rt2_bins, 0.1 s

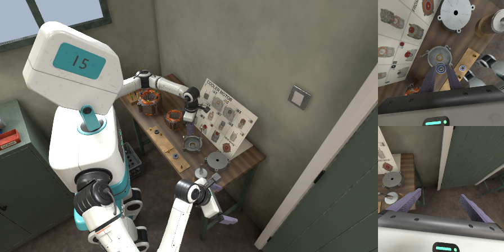R 489 -297 1021, 61 2 -79, 4 -100 0, 128. L 491 192 920, -1 0 -100, -54 -84 1, 33. Camera 243 -632 1891, 19 65 -73, 96 -28 0

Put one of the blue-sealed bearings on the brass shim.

0 128 128 128 128 128 128 0 130 127 114 129 127 134 255
